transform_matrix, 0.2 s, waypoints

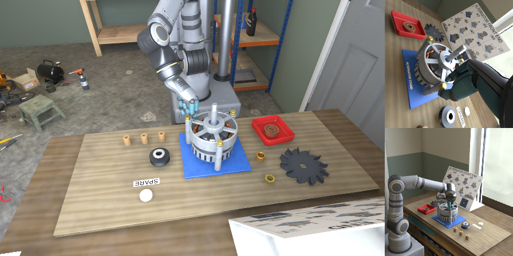R 417 -74 132, -2 -1 -100, 80 59 -2, 12, tips 13 22 105, 13 57 106, 5 36 62. Base. Camera 913 -127 527, -74 10 -67, 14 99 -1
matrix: -0.594 0.804 -0.023 0.417 0.805 0.594 -0.011 -0.074 0.005 -0.025 -1.000 0.132; gripper: 0.012; thumb: 0.013 0.022 0.105; index: 0.013 0.057 0.106; middle: 0.005 0.036 0.062
base: 0.000 0.000 0.000

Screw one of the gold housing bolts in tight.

matrix: -0.974 0.226 -0.003 0.418 0.226 0.974 -0.008 -0.072 0.001 -0.008 -1.000 0.131; index: 0.014 0.057 0.106
